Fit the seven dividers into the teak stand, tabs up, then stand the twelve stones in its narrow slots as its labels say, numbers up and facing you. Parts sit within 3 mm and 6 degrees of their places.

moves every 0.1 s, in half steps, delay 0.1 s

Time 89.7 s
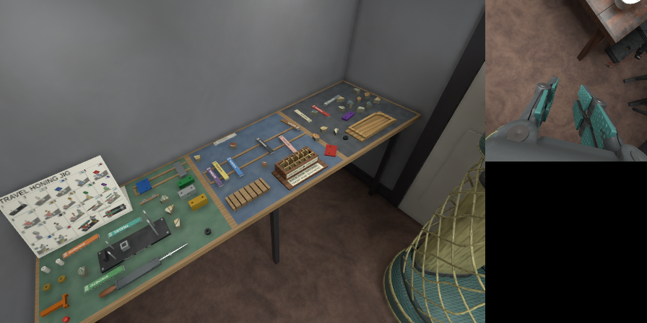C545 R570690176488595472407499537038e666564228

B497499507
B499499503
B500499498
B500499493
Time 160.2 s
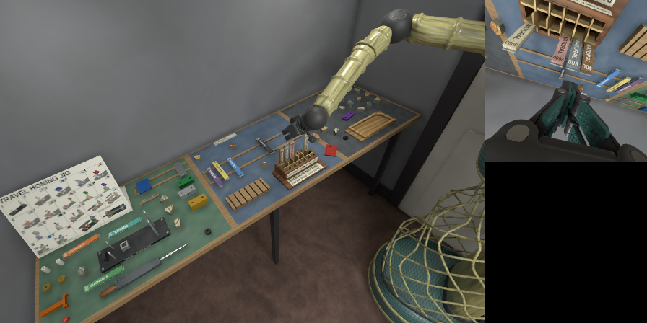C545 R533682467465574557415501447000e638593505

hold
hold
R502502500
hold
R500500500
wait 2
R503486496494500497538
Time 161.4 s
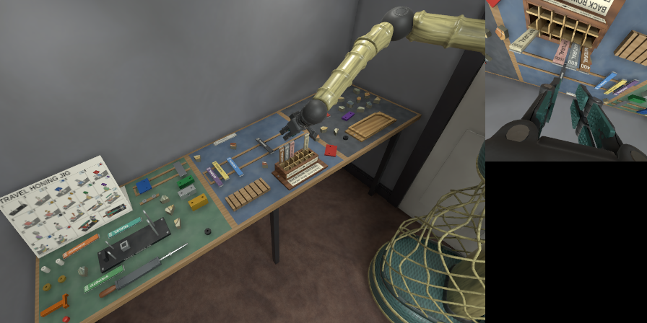C545 R534677466469580551415501447037e640590507

R506470489487500492500
R503486494493500495500
hold
hold
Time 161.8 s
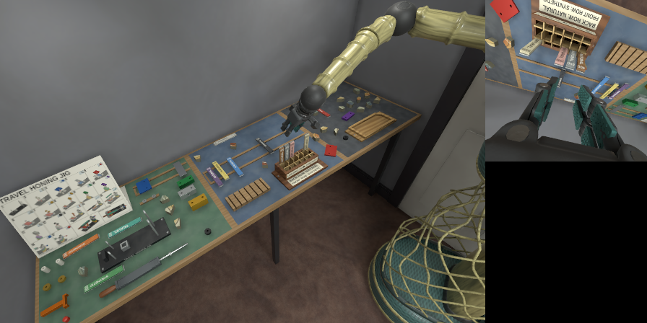C545 R535670463475587542415501447038e642588509

hold
hold
R500500500 B504500507
B510500518
B516500532
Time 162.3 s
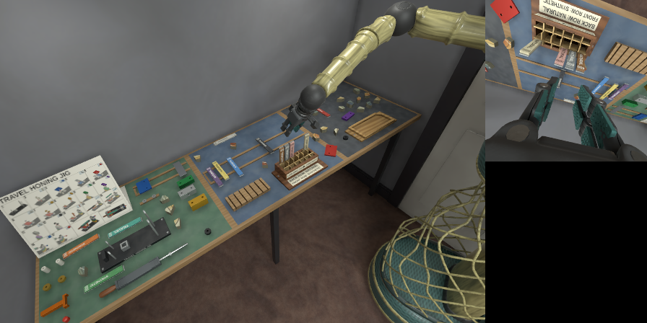C545 R535670462475587542416501446038e640588509

R494504499 B522501544
R495502495 B528501555
R497500493 B533502562
B536502569
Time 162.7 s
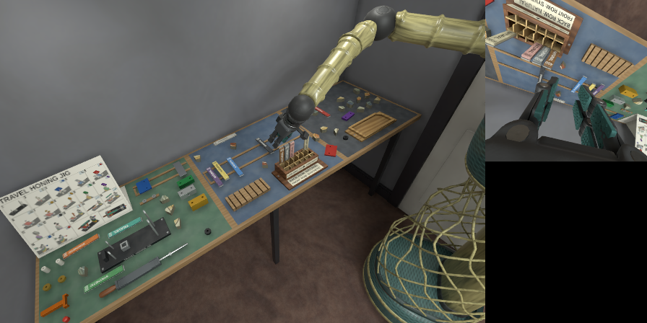C545 R517670443470587538423501436038e617588502

B539503574
R498500498 B540503576
B539503574
B538503571
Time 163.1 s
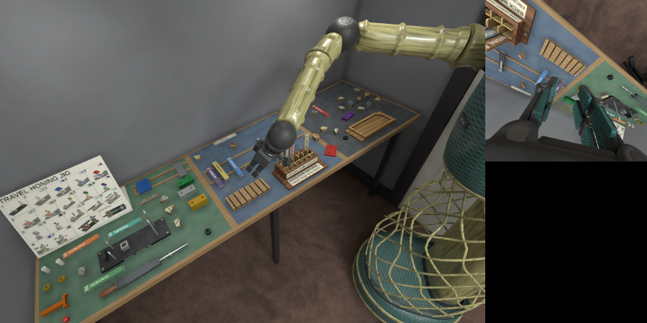C545 R493670403462587530439501421038e577588483

B535502566
B531502558
R502500502 B526502550
R504498501 B521501539
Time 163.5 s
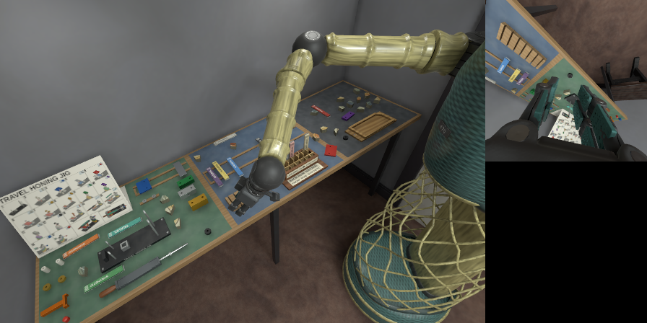C545 R479671364457587523455501410038e546588459

R504498503 B514501525
R503496505 B507501513
R503496507
hold
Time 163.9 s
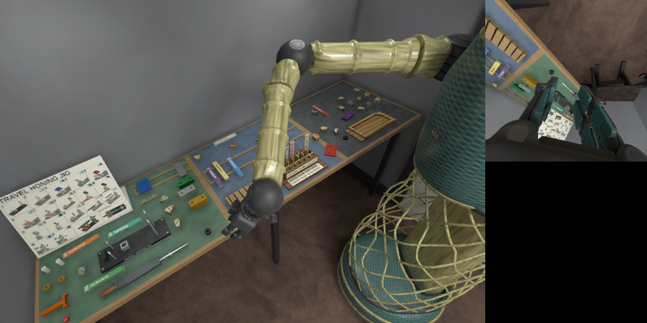C545 R476671347455587519463502407038e534588448

hold
hold
hold
hold
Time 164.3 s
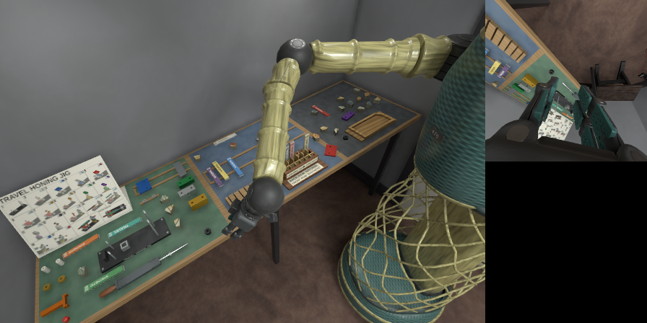C545 R476670348455587519463501407038e534588448

R497506518498502498500 B500500500
R489516537499506496500
R479526561497510493500
R473534581496512491500
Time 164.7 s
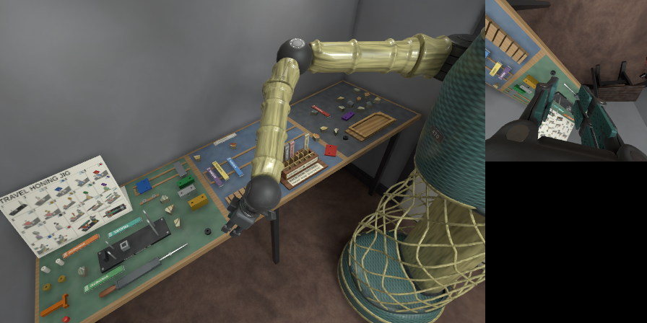C545 R475672352457588519461501408038e534589451

R469540596494514489500e505528572
R468542602494516489500e507538574
R467546606494516487500e509538573
R465546603494516489500
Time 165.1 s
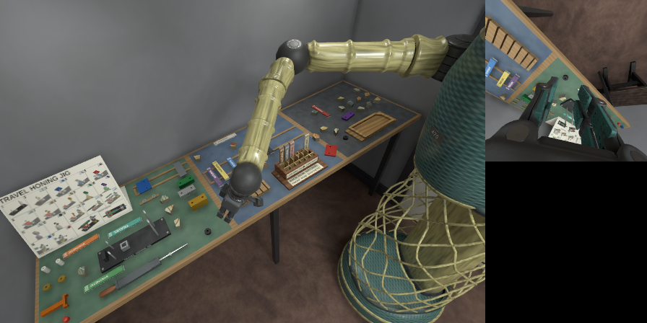C545 R468680371466592520452501412038e535595465

R465544603492516488500
R467542604492516488500
R467542604492516488500
R468546602492516490500e517534554
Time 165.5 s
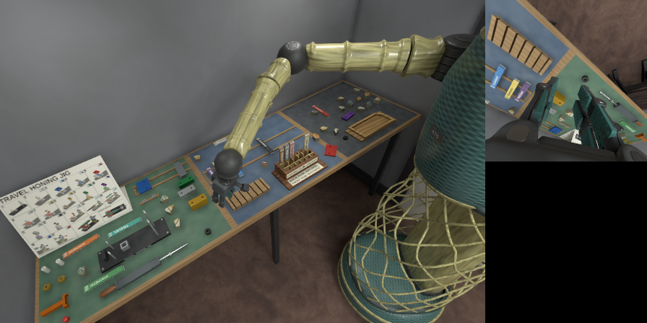C545 R461690394477596518442501419038e538601479

R465544603492516490500e517538552
R465544603492516490500e520536548
R467544604492516490500e515536539
R465540603491516492500e516528535
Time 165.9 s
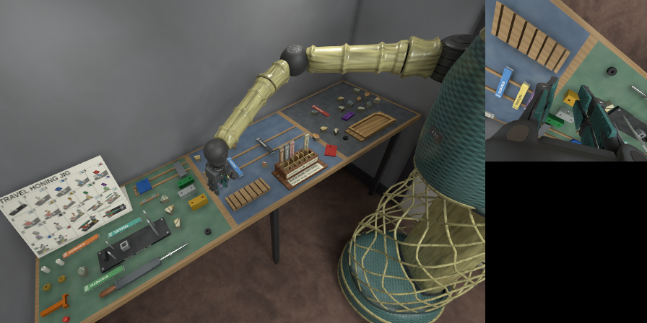C545 R453700416487598514433501426038e541609490

R467546604491516492500e513538529
R466542602489516492500
R465544603489516492500
R466544602491516492500
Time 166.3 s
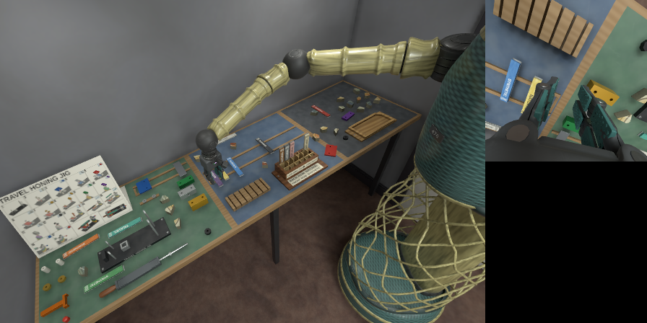C545 R446709438495600507424501435038e545616497

R469538592491516494500
R473536581491514494500
R481524560494510497500
R487516536498506500500
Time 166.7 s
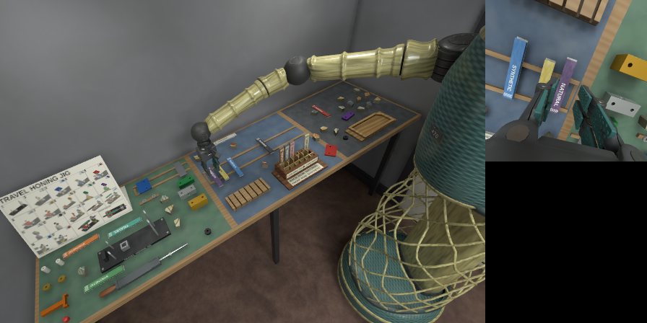C545 R439718459501600500417501444038e546624497

R493506517500502500500
hold
hold
hold
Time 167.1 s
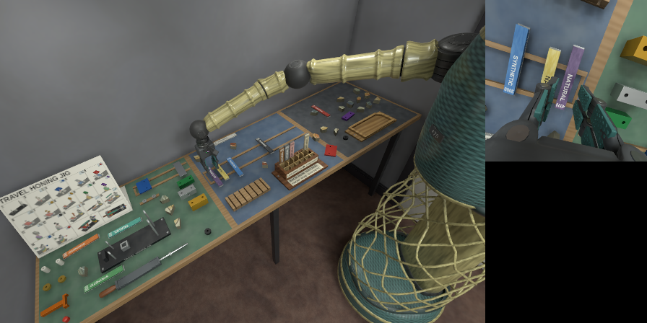C545 R437721464502600498416501446038e546626496

hold
R494510511500500500495
R484522523
R473538536
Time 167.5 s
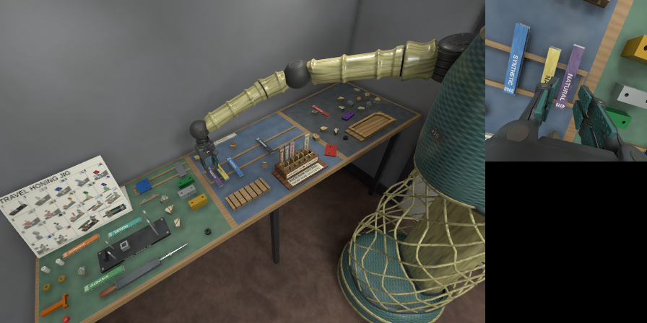C545 R436721465502600498416501446037e546626495

R468546541
R481546529
R492534511
R499516504
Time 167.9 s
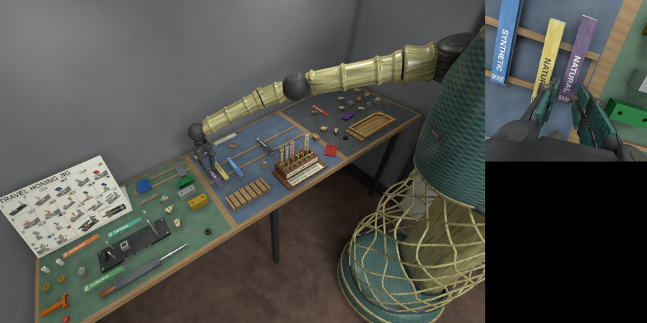C545 R431731472503600498416501446033e543634484

R500504500
hold
hold
hold
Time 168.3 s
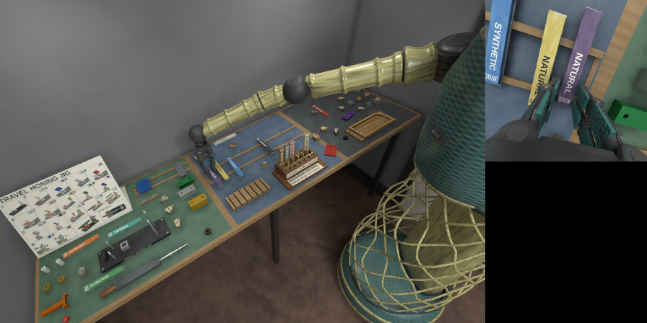C545 R431733473502600498416501446033e543636481

hold
hold
hold
R500498498
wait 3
R500500500
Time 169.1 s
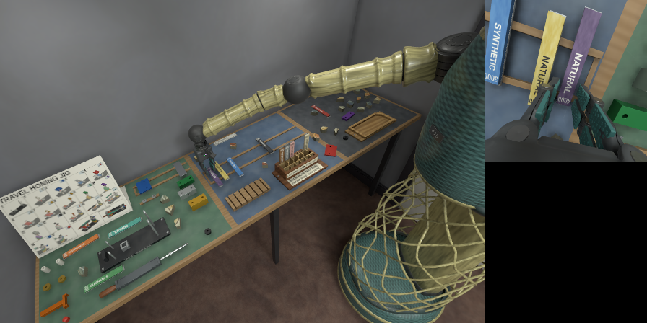C545 R431733473502600498416501446033e543636482

R500502500500500500483
hold
hold
hold
R500494500
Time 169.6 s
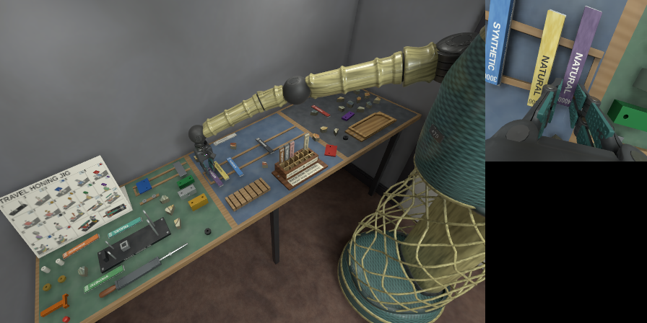C545 R431733473502600498416501446024e543636481

R500478500
R502456498
R515432497504500503500
R531420495507500505500
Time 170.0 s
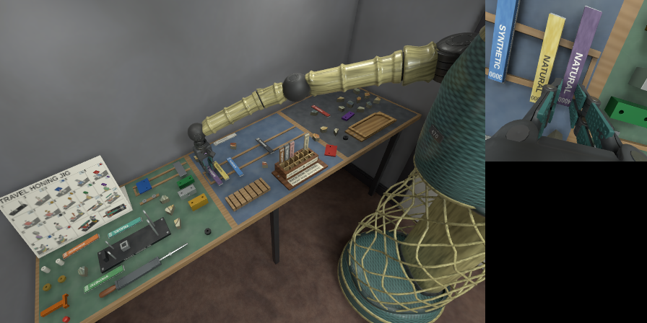C545 R431729473502600499416501446024e543633485

R550428493511500506500
R567450490515500509500e536450596
R576464485517502509500e541456587
R586464483520502512500
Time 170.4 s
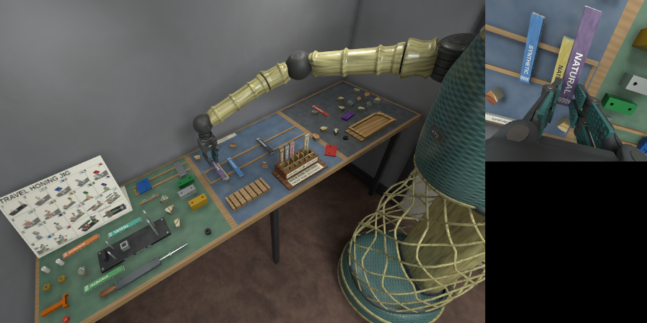C545 R440715471496600508416501446024e550619507

R599458481524500514500
R610454477528500515500
R614452474530500515500
R614454474530502515500e523460532
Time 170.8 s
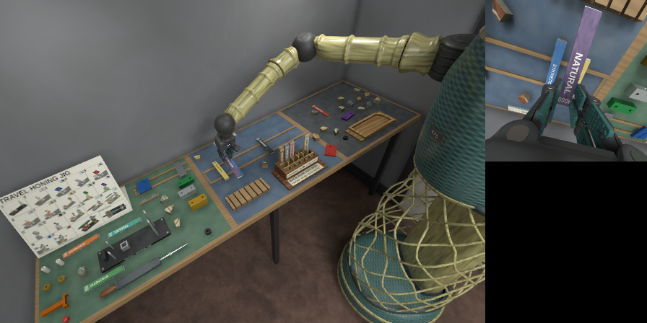C545 R461706468484595525416500447024e558607522

R612456473530502515500e518470524
R612458473530502515500
R612456473531500518500
R612456473531500518500e494478489
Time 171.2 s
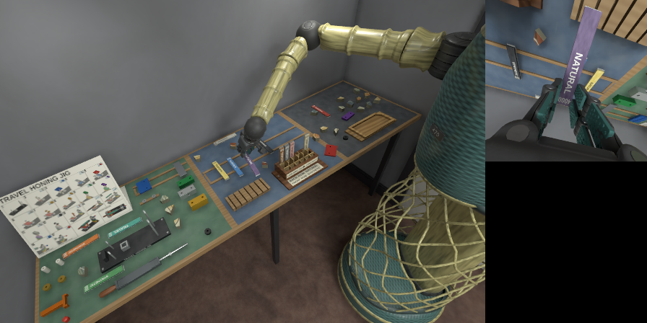C545 R485696463472585545415500447024e562599528

R614456476533502518500e485482479
R615458480533504518500e474468463
R615456482535502519500e455424431
R617464493537502519500e444404394
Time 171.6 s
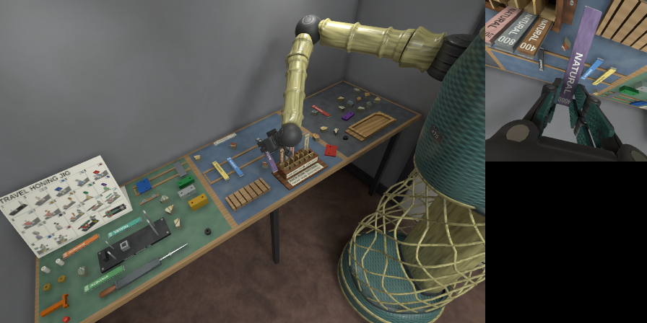C545 R510687458460567563415500447024e560593525

R613466504539502521500e441402376
R602476520537504521500e448432381
R581484535531504518500e461460402
R570494541528504515500e463468392
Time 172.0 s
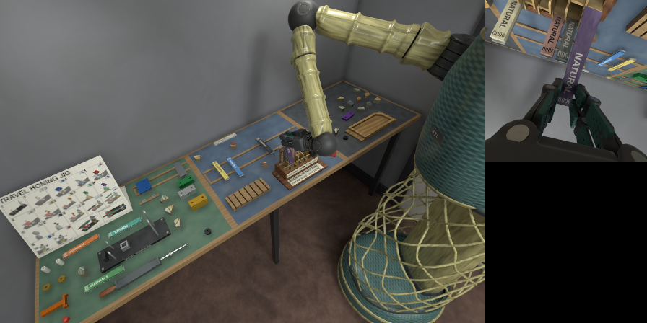C545 R533680459451541577416500446024e550574502

R560500537528504515500e458472362
R546504529529502517500e455484342
R535506520529502517500e460504336
R525512517529502517500e466526337
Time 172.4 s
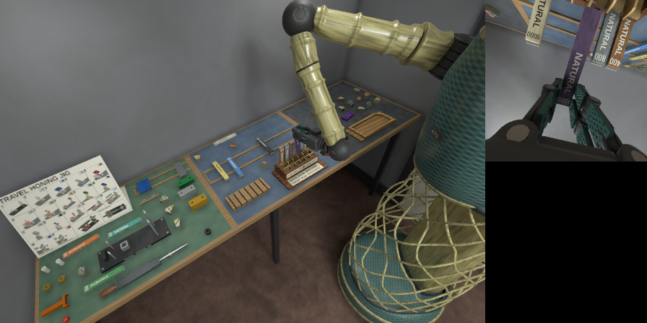C545 R546680468447518583416500447024e541568475

R512524512529502517500e472546339
R502532502526502515500e481556354
R499534494515502509500e494552387
R499526494505502505500e499530427
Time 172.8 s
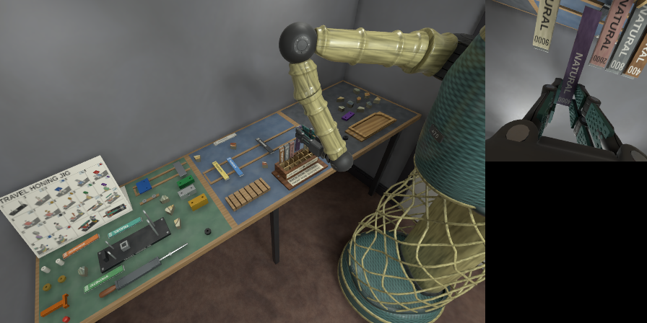C545 R550684471447494585415501447024e536577442

R500514498502500502500e500514465
Re500502490
hold
hold
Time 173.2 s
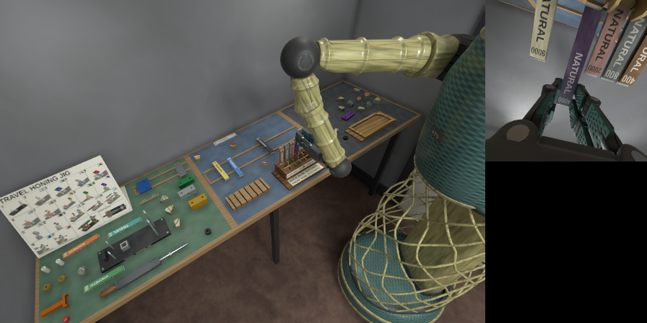C545 R549688470447491585415500447024e536581433

hold
hold
hold
R500502500
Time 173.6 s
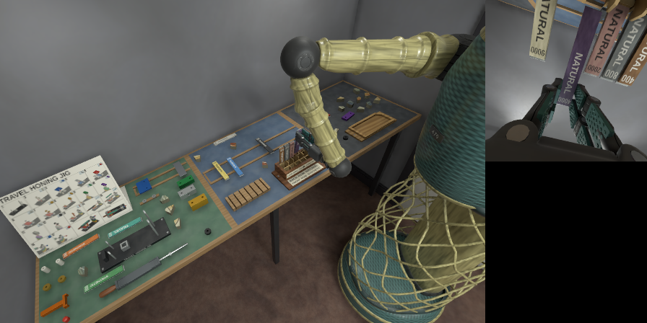C545 R549687470447491584415500447024e536581432

hold
hold
hold
hold
R502506500e502506480
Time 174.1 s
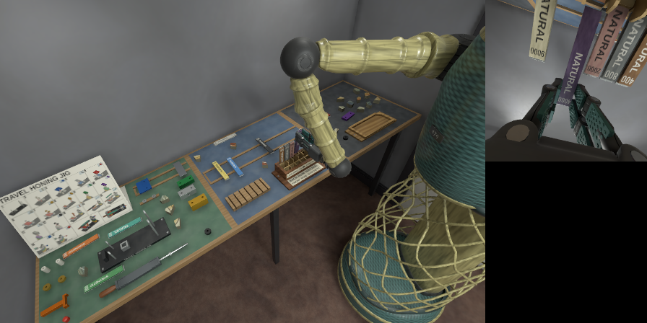C545 R549688470447491584415500447024e536582432

R502510498e502506466
R501510496e503504462
R501510496e504506466
R502508498e504504466
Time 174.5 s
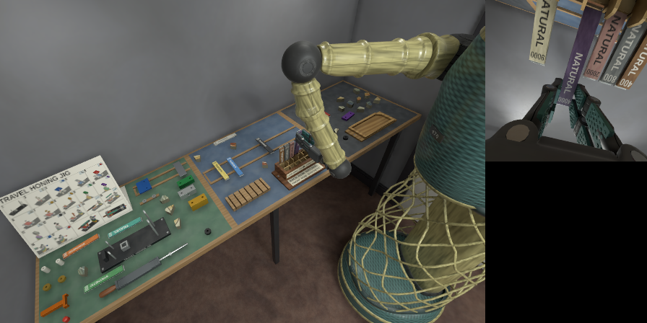C545 R549689470447491584415500447024e536583427

R500508500e504502464
R500508498e507506463
R501508496e505506472
R500508498e502510488
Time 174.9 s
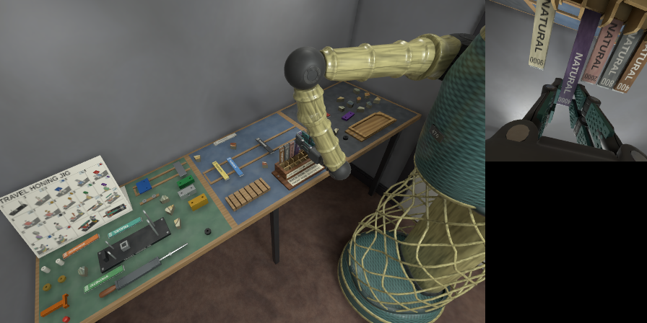C545 R550692470447491584415500447024e537584419

R500510502e498508500
R499510504498500500500e497504504
R497508504496500497500
R500508502
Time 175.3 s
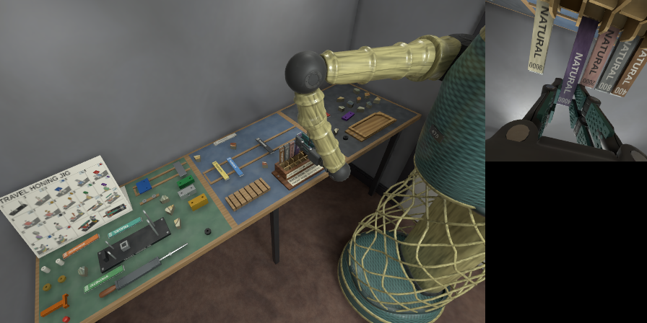C545 R549694470447491585415500447024e537586418

R500510502
R500510502
R498510502498500500500
R498510502
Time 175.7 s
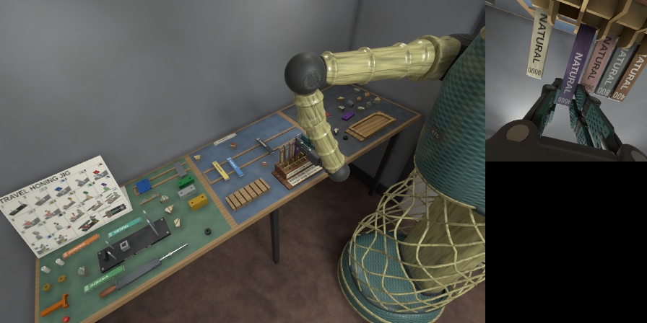C545 R549696470447493585415500447024e537587418

R500508502498500500500
R500508502498500498500
R500508502498500498500
R500510502
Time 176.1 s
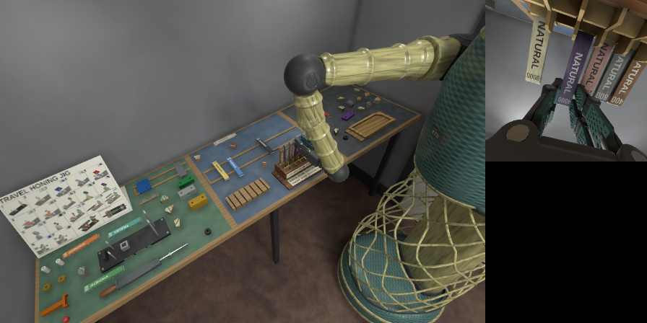C545 R549698471447494585415500447024e537588419

R500510502498500500500
R500510500
R500510500498500500500
R500510502
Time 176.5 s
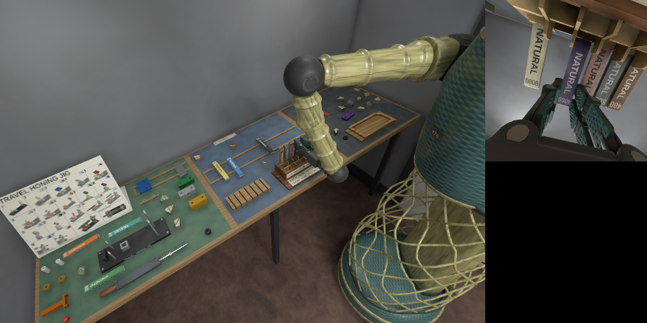C545 R549700471447496585415500447024e537590420

R500508502
hold
hold
hold
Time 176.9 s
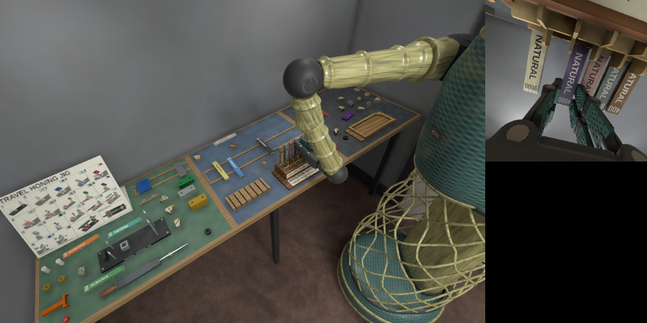C545 R548702472447496585415500447024e536591420

R498498502495500495500
R495500503491500492500
R497502504491500494500
R500504500
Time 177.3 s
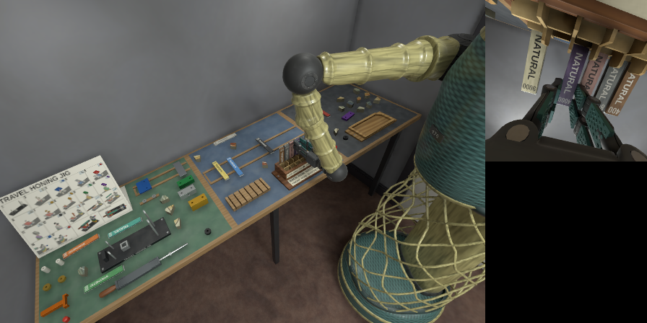C545 R548702472447501585415501447024e536589422

hold
R501502496498500498500
R502502498
R502504498
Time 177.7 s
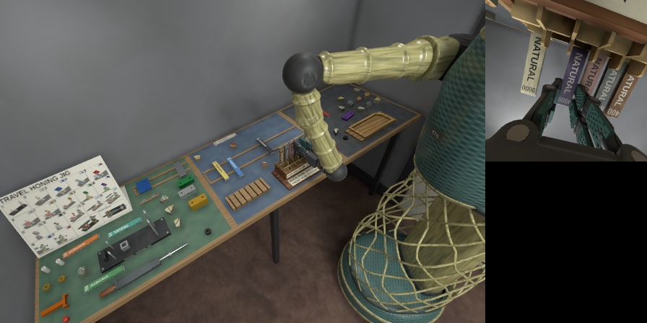C545 R548703472447502585415501447024e536588422

hold
R500500498498500500514
hold
hold
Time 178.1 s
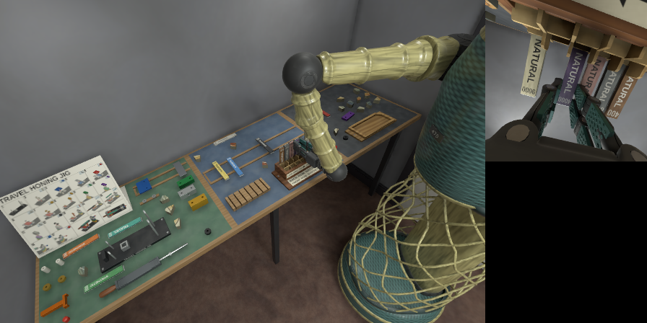C545 R548703472447503585415501447031e536589422

hold
hold
R503500496
R506498489
R510494475
